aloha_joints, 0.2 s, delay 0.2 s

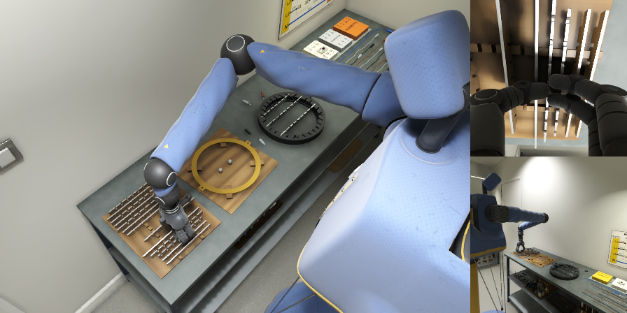R joints 88 -4 -112 96 -69 -5 12, 588 231 30, 0 0 -100, -100 5 0, 0, tips 0 -11 158, 15 9 159, -15 9 160. Torso joints 777. Camera 45 555 1233, 40 -47 -79, -76 -65 0
[1.534, -0.067, -1.953, 1.672, -1.199, -0.081, 0.210, 0.00, 0.000, -0.011, 0.158, 0.015, 0.009, 0.159, -0.015, 0.009, 0.160, 0.777]

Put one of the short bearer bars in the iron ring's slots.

[1.539, -0.065, -1.948, 1.679, -1.203, -0.079, 0.215, 0.00, 0.000, -0.005, 0.155, 0.015, 0.005, 0.157, -0.015, 0.004, 0.157, 0.777]
